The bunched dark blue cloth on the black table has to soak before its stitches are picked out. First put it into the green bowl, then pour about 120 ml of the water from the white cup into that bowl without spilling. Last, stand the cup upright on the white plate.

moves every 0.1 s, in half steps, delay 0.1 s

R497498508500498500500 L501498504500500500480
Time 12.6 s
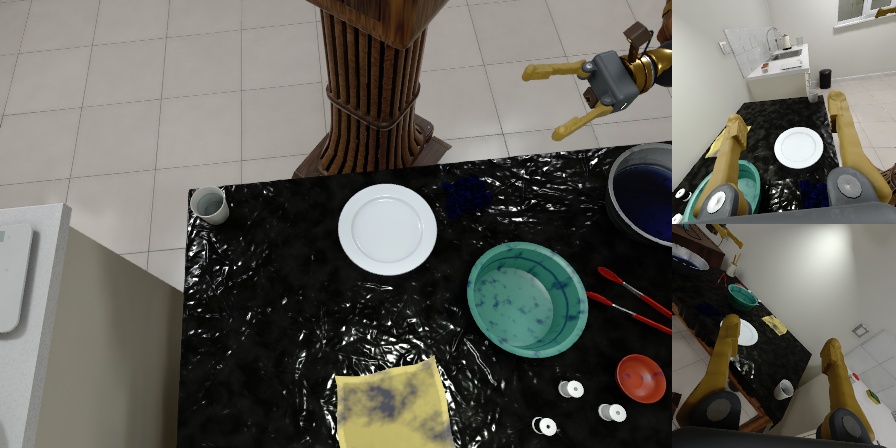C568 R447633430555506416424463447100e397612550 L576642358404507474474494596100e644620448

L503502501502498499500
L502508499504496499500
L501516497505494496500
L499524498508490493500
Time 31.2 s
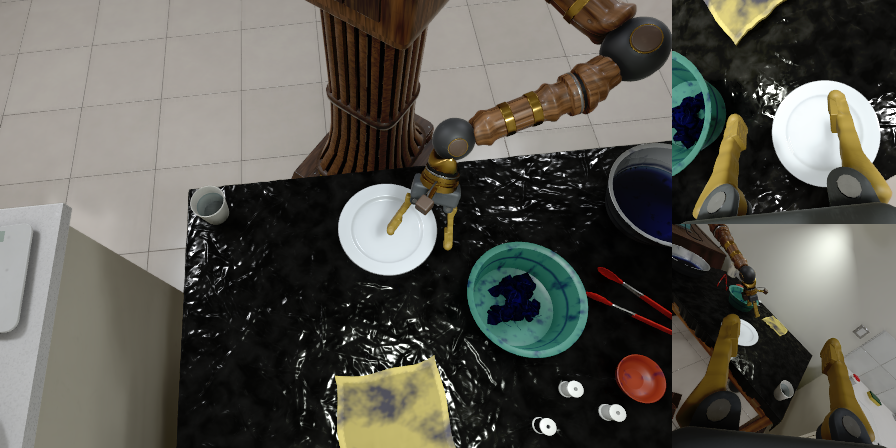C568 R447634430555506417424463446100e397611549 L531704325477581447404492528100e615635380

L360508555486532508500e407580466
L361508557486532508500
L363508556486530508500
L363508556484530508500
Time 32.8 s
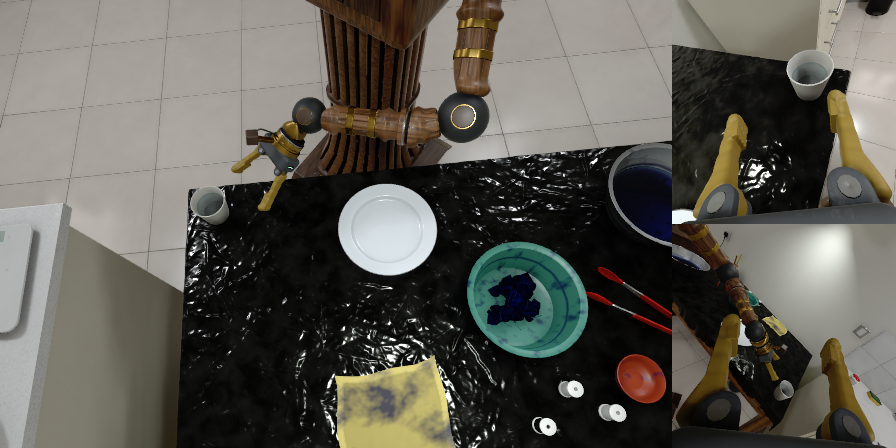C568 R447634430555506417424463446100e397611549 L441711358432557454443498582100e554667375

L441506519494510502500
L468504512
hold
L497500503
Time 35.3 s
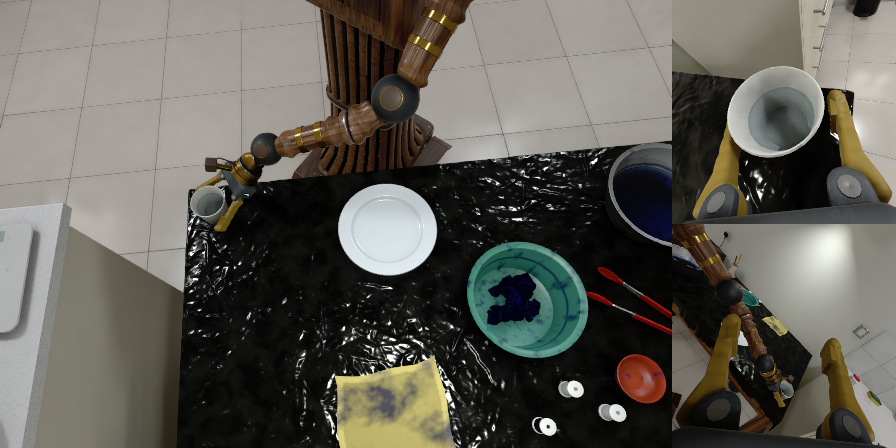C568 R447634430555506417424463446100e397611549 L415730354427555458450499586100e526670389

hold
hold
hold
hold
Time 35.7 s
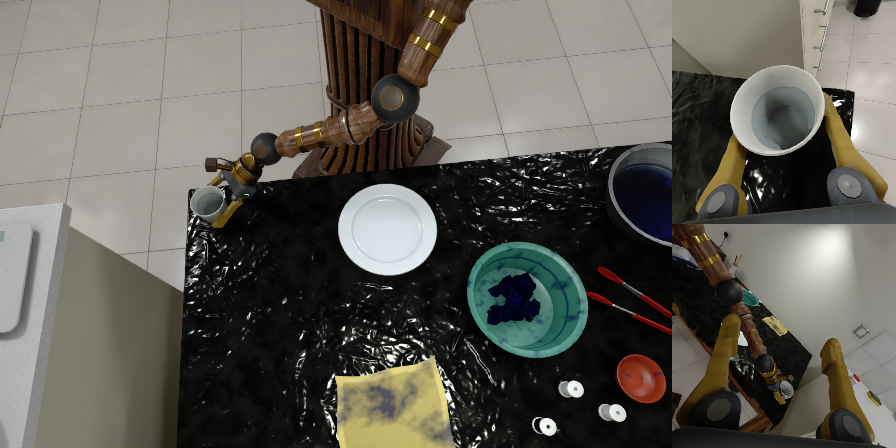C568 R447634430555506417424463446100e397611549 L415730354428555458449499586073e526670389

hold
L507492506
L509484505
L515472500
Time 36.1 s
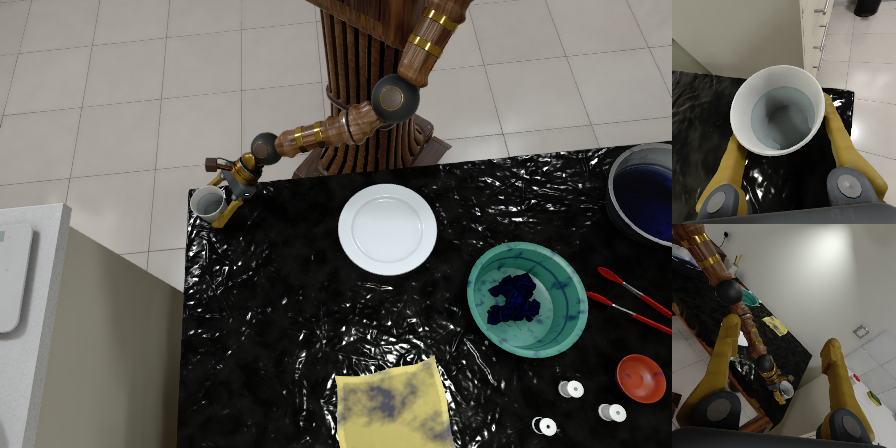C568 R447634430555506417424463446100e397611549 L415730354428555458449499586072e526670389

L523462498500498500500
L538454492500496500500e519490477
L552448486500492500500
L573444478500488500500
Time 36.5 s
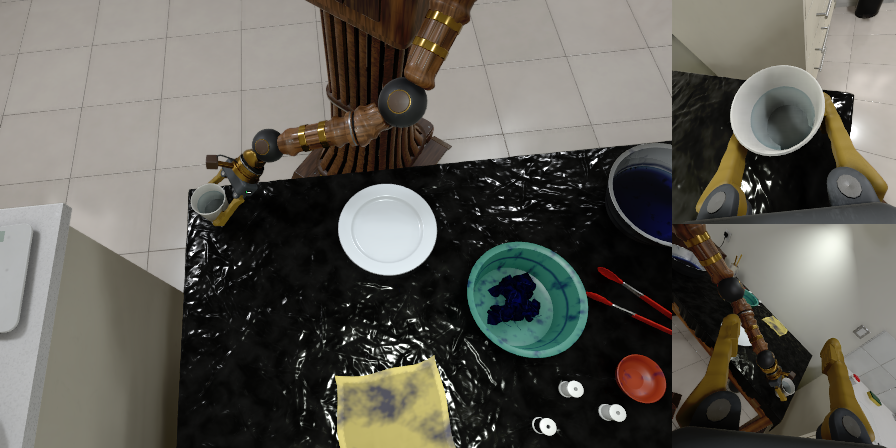C568 R447634430555506417424463446100e397611549 L417725353428555457448499586072e530669385

L590444471498484501500
L608446462498480501500
L620452460500478500500
L631456455499474498500
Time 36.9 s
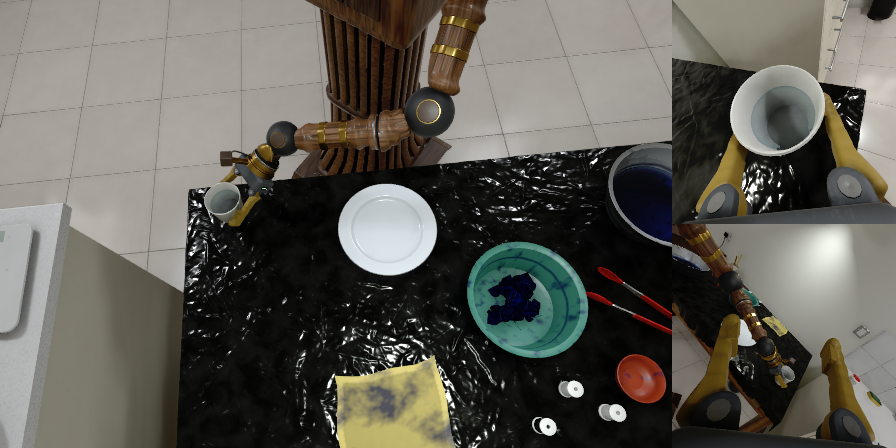C568 R447634430556506417424463446100e397611549 L428718349431554452443499582072e543668378

L634458454500474500500
L636456451498472501500
L637458450498472501500e587482485
L638460452500472500500e584480491
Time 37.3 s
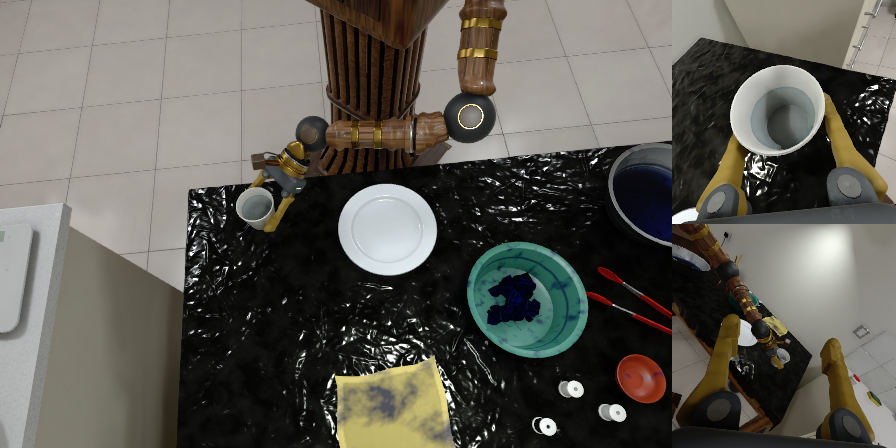C568 R447634430556506417424463446100e397611549 L448711342438555443432499574072e561665373

L640460452500472500500e583476493
L640464452500472500500e582472496
L640468452499472498500e579470499
L640474452499472498500
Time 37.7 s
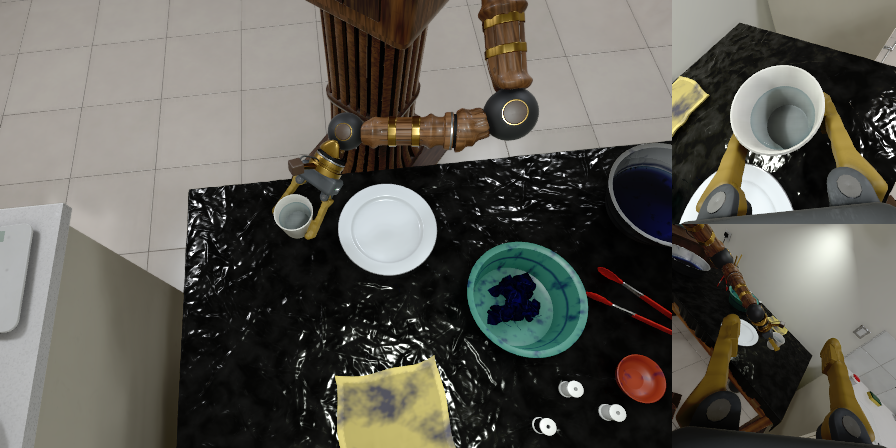C568 R447634430556506417424463446100e397611549 L473704333449555434421499561072e578661372

L642478451498472501500
L644484450498472501500
L644488450498472501500
L642494451500472500500
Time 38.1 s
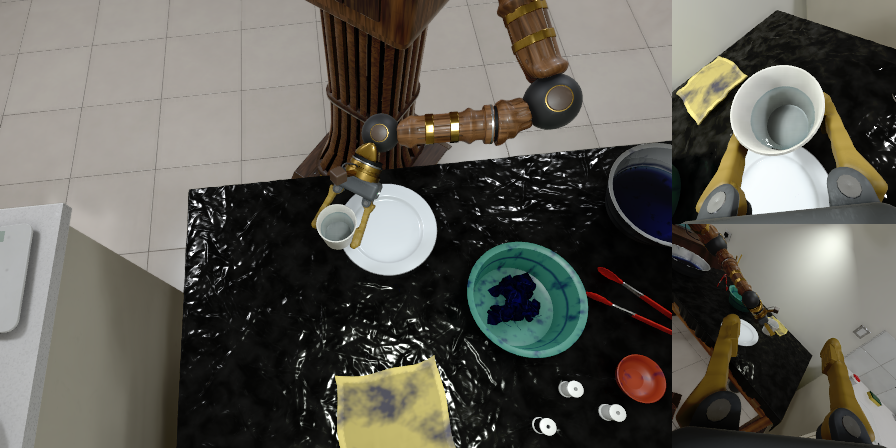C568 R447634430556506417424463446100e397611549 L495700325459554427412500548072e593654374

L643496453500472500500
L644498452500472500500
L644498452499472498500e549468520
L644496452499472498500e541468518
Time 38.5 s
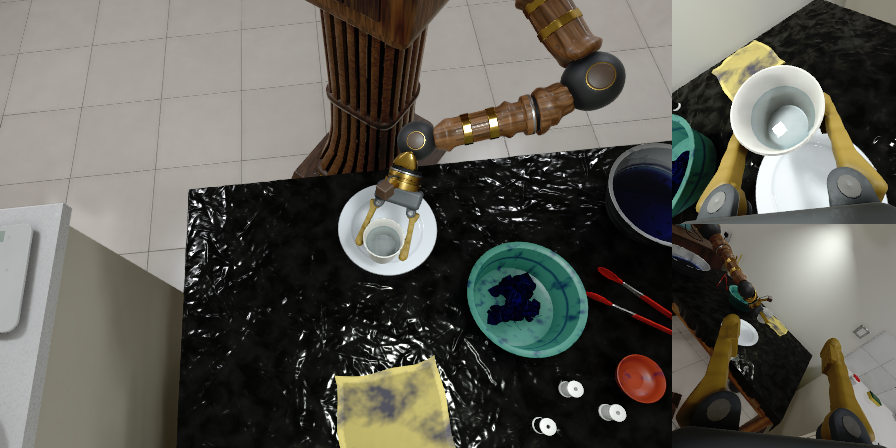C568 R447634430556506417424463446100e397611549 L518700316471554421406499534072e606646377

L644498452499472498500e535474518
L644496452500472500500
L645498454500472500500
L643496455498472501500
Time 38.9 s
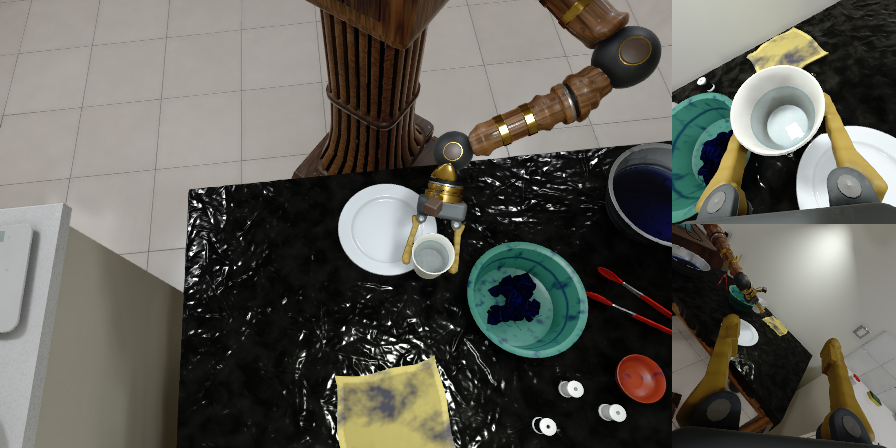C568 R447634430555506417424463446100e397611549 L541700308484555418402500520072e616638382

L643498455499472498500
L643496455499472498500
L643496455500472500500
L636496458498474501500
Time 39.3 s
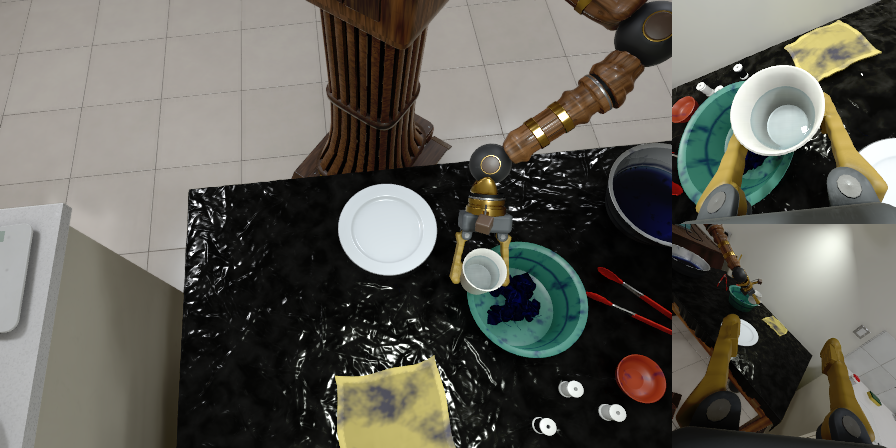C568 R447634430555506417424463446100e397611549 L563700300496555416400500504072e622630385

L625496462498476501500
L606498469499480498500
L589498476500484500500
L566498483500488500500
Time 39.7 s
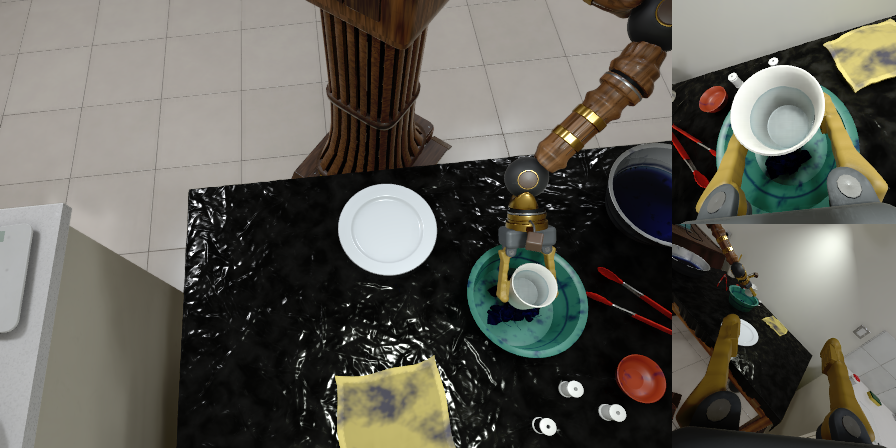C568 R447634430555506417424463446100e397611549 L583700293508554416400500491072e624626388

L548498490500490500500
L528498495
hold
hold
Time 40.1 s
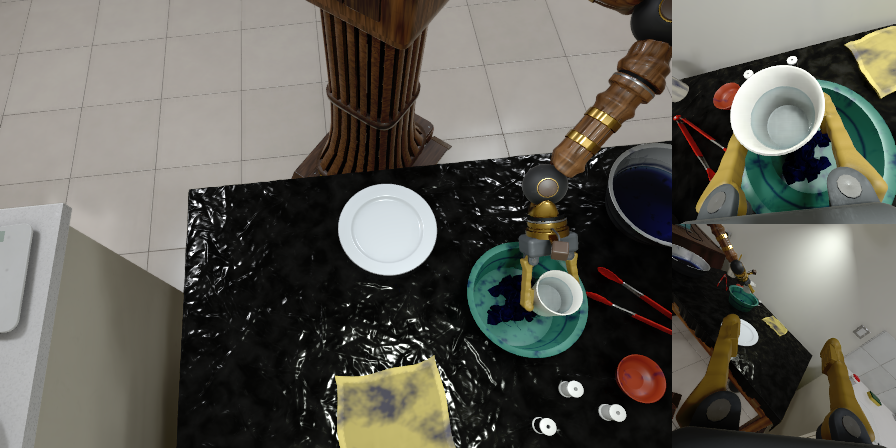C568 R447634430555506417424463446100e397611549 L592700290512555417401500485072e625625388

hold
hold
L504504505501500497500
L505512507506500493500
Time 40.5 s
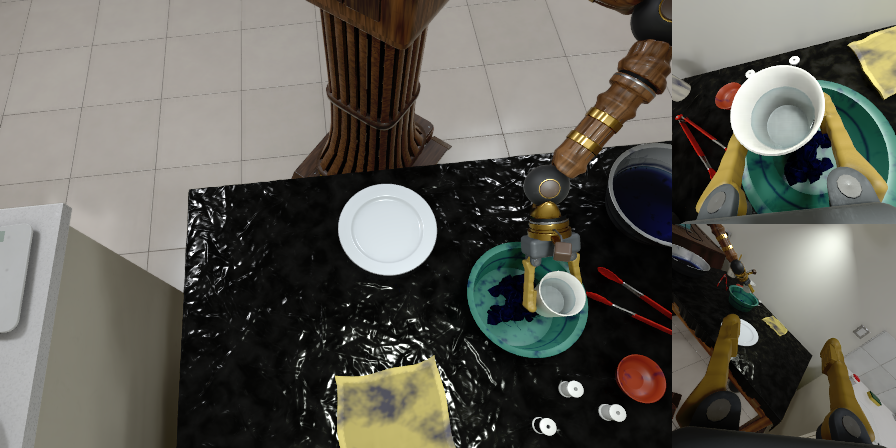C568 R447634430555506417424463446100e397611549 L593700290513555417401500485072e625625388

L506526510513500489500
L508538514520500486500
L510548515527500481500
L511552517532500477500
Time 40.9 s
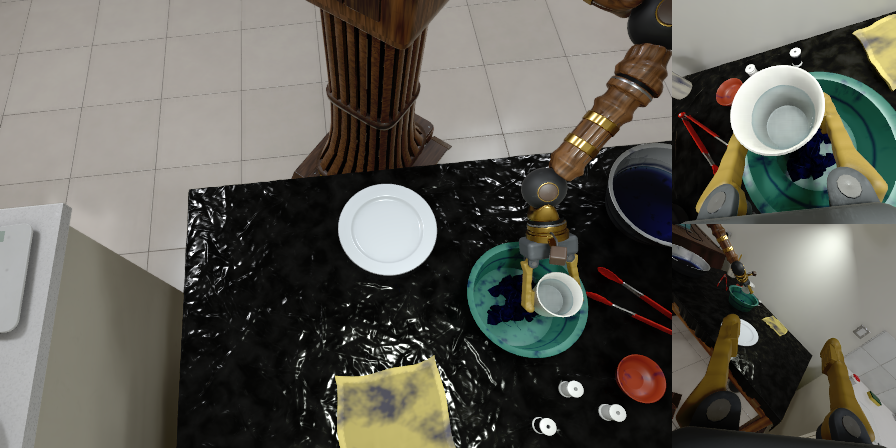C568 R447634430555506417424463446100e397611549 L593702291515558420401505485072e624627387

L511546517535500474500
L511536517537500473500e457554467
L508522516537500473500
L508512516537500473500
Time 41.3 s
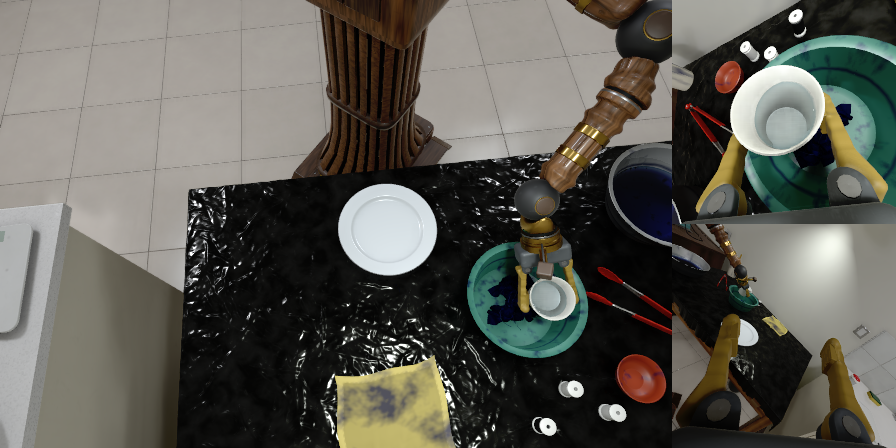C568 R447634430555506417424463446100e397611549 L595711293525570433403522487072e621631385

L506506515534500476500
L504502511531500479500
L506502509525500482500
L505502507521500483500
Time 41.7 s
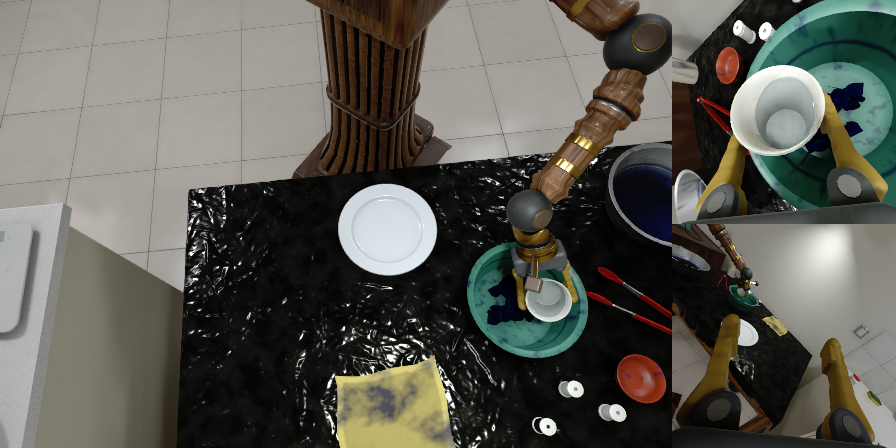C568 R447634430555506417424463446100e397611549 L596713295535577447407537493073e617634382

L505500507519500484500
L502500506518500486500
L504500505518500486500
L504500505518500486500
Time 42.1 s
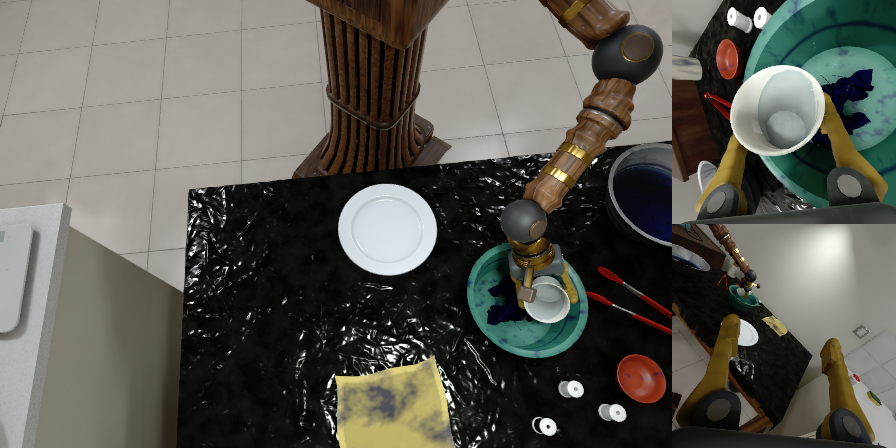C568 R447634430555506417424463446100e397611549 L596714295542580456411546498073e613637379

L504500505518500486500
L502498506518500486500
L502498506516500487500
L502498506518500486500
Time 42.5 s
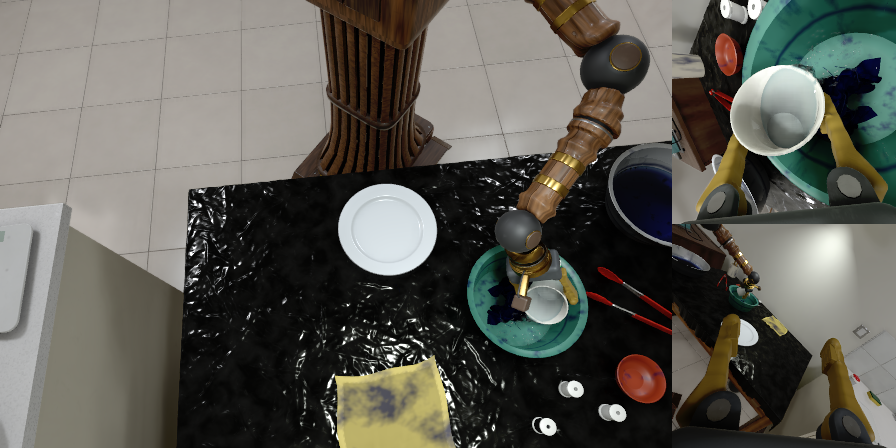C568 R447634430555506417424463446100e397611549 L597714295548580465415552503073e609639377

L501498504518500486500
L500496504518500486500
L500496504518500486500
L501494504518500486500
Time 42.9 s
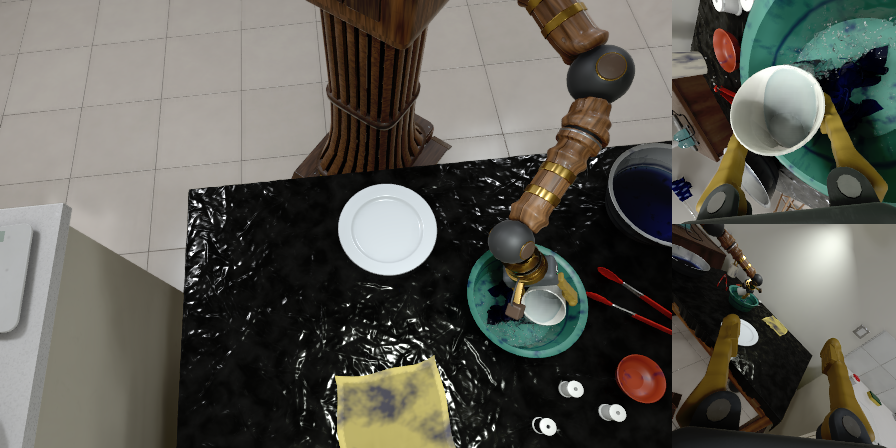C568 R447634430555506417424463446100e397611549 L597714295554580473419558509072e604641374

L502496506518500486500
L500496506516500487500
L500496506516500487500
L500494504513500489500
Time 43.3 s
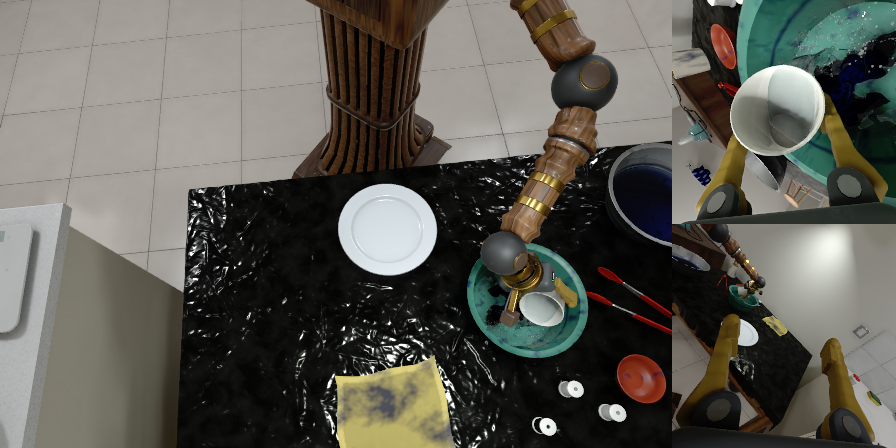C568 R447634430555506417424463446100e397611549 L597714295560578481423562515072e598643371

L500494506512498491500
hold
L500496506505500496500
hold
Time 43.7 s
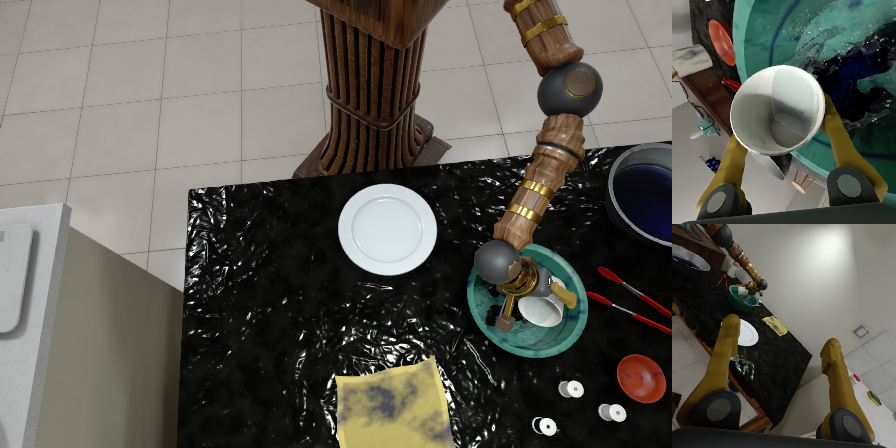C568 R447634430555506417424463446100e397611549 L596714295564575487427566520072e593644370

L502498506
hold
hold
hold
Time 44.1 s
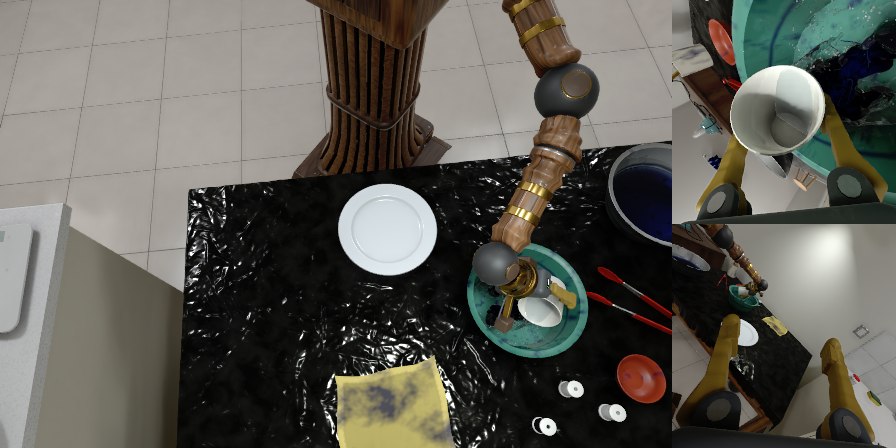C568 R447634430555506417424463446100e397611549 L596714295565575488428566521072e592645369

hold
hold
L502500506
hold
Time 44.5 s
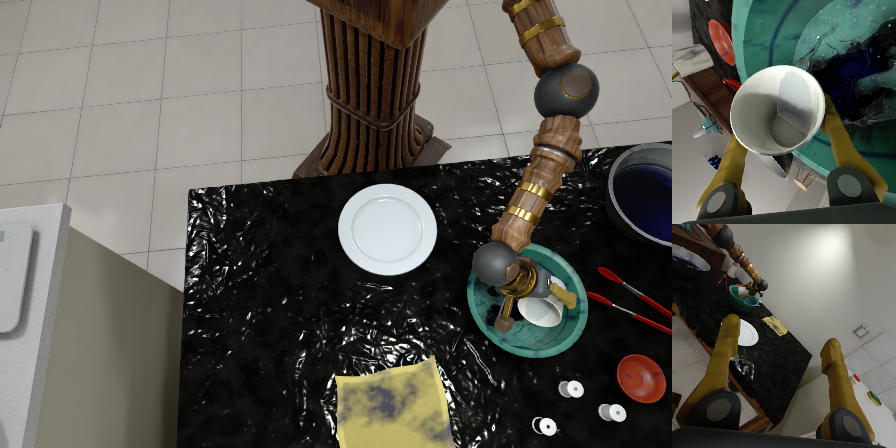C568 R447634430555506417424463446100e397611549 L596714295565575488428566521072e592645369

hold
L500498506
hold
hold
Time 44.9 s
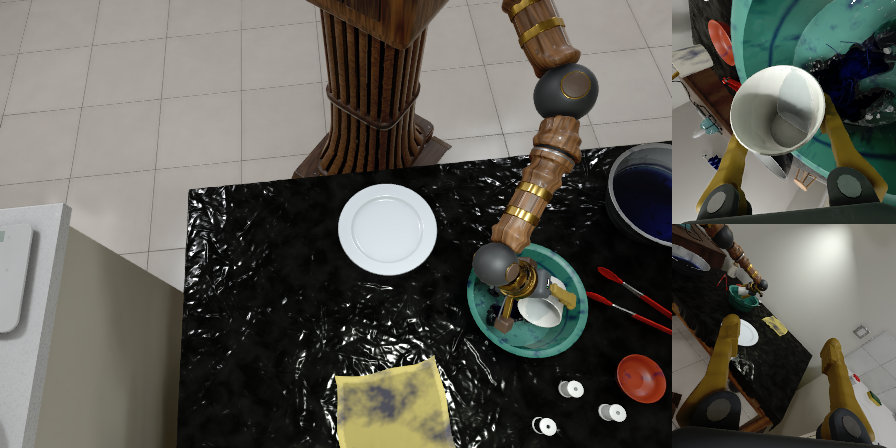C568 R447634430555506417424463446100e397611549 L596714295565575488428566521072e592645369

hold
L500496506497500503500
L500496506492500507500
L502496506484500513500
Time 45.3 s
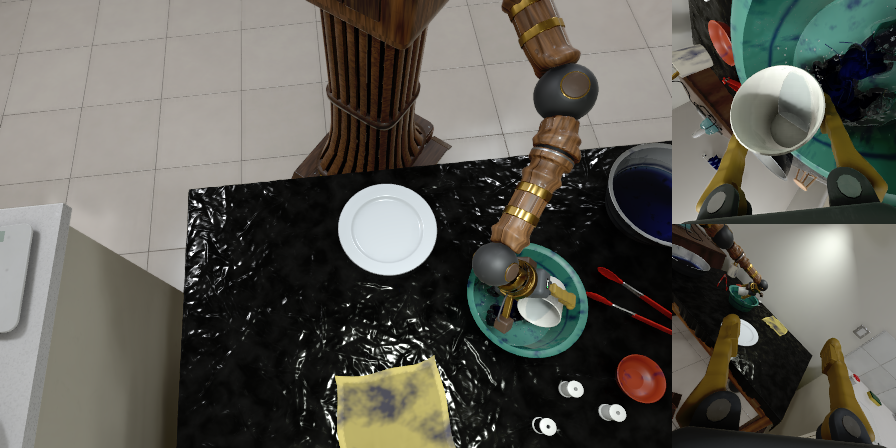C568 R447634430555506417424463446100e397611549 L596714295565575488428566521072e592645369

L502498506477498518500e514510509
L502498506470500522500
L502500506465500526500
L503496503462500530500
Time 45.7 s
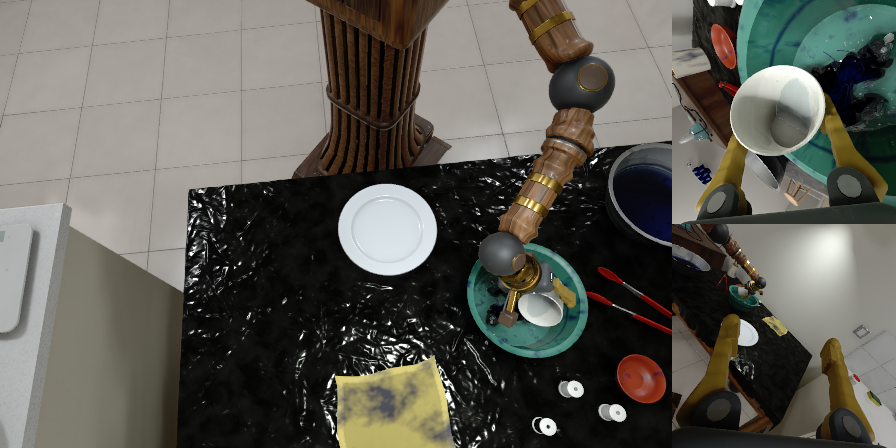C568 R447634430555506417424463446100e397611549 L596714295559578480422562513072e599643372

L501494502460500531500
L501488502460500531500
L498482501460500531500
L497474499460500531500
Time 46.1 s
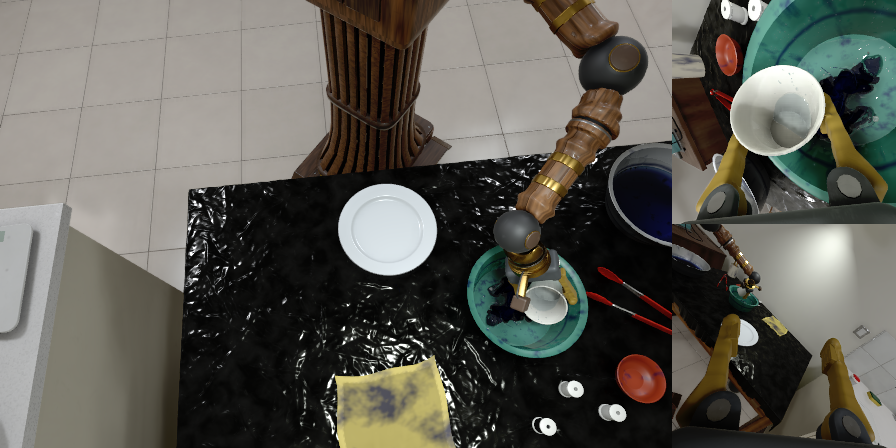C568 R447634430556506417424463446100e397611549 L596713295546580462413550501072e611639378

L497468499460500531500
L495466498460500531497
L495466498460500531496
L490466497460500531490
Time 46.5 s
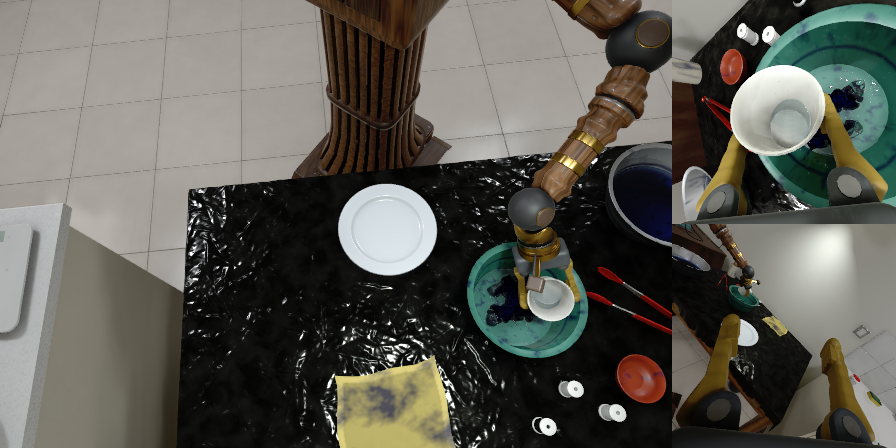C568 R447634430555506417424463446100e397611549 L595709294533576444406534492072e619632383

L489466498460500529505
L483468500460500529500
L476472505462502528500
L461476515467506526496
